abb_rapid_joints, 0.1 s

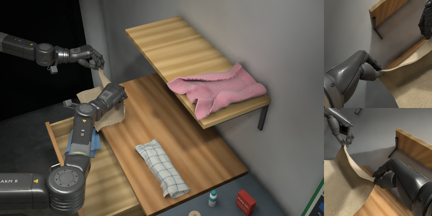R joints 88 22 -91 90 4 -34 80, 653 72 887, 54 36 -76, 63 43 65, 1, tips 15 36 126, 26 50 126, 6 54 127, -10 43 56, -22 42 51. L joints 93 65 -97 103 -1 -24 91, 652 282 897, 63 -15 -76, -74 18 -65, 0, tips 15 -37 126, 23 -48 125, 9 -51 127, -10 -43 56, -22 -42 51. Torso joints 189. Base. Camera 348 -911 1771, 32 66 -68, 89 -45 -1
T_ROB_R: MoveAbsJ [87.7,22.3,-91.1,90.0,4.2,-34.4,80.4], vmax, fine, tool0;
T_ROB_R: g_MoveTo 0.6;
T_ROB_R: Set_thumb [14.5,36.5,126.0];
T_ROB_R: Set_index [26.4,50.2,125.7];
T_ROB_R: Set_middle [5.8,54.0,126.7];
T_ROB_R: Set_ring [-10.4,42.7,55.9];
T_ROB_R: Set_little [-21.9,41.9,51.0];
T_ROB_L: MoveAbsJ [92.6,65.0,-96.9,102.6,-0.7,-24.2,90.6], vmax, fine, tool0;
T_ROB_L: g_MoveTo 0.0;
T_ROB_L: Set_thumb [15.2,-37.0,125.7];
T_ROB_L: Set_index [22.8,-48.4,125.1];
T_ROB_L: Set_middle [8.6,-51.1,126.6];
T_ROB_L: Set_ring [-10.0,-43.3,55.6];
T_ROB_L: Set_little [-21.8,-41.8,51.1];
Set_torso [189.5];
Set_base [0.0,0.0,0.0];

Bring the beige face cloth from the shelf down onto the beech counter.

T_ROB_R: MoveAbsJ [85.9,23.6,-90.4,93.4,0.0,-36.3,82.8], vmax, fine, tool0;
T_ROB_R: g_MoveTo 0.0;
T_ROB_R: Set_thumb [17.8,64.9,114.9];
T_ROB_R: Set_index [20.6,37.6,121.3];
T_ROB_R: Set_middle [5.1,40.7,119.9];
T_ROB_R: Set_ring [-10.6,43.0,55.7];
T_ROB_R: Set_little [-21.2,41.1,51.6];
T_ROB_L: MoveAbsJ [88.9,67.4,-94.0,106.3,-6.0,-25.6,93.7], vmax, fine, tool0;
T_ROB_L: Set_thumb [17.4,-64.6,114.9];
T_ROB_L: Set_index [20.2,-36.9,120.3];
T_ROB_L: Set_middle [4.9,-38.3,119.2];
T_ROB_L: Set_ring [-10.0,-42.9,55.7];
T_ROB_L: Set_little [-21.2,-41.0,51.3];
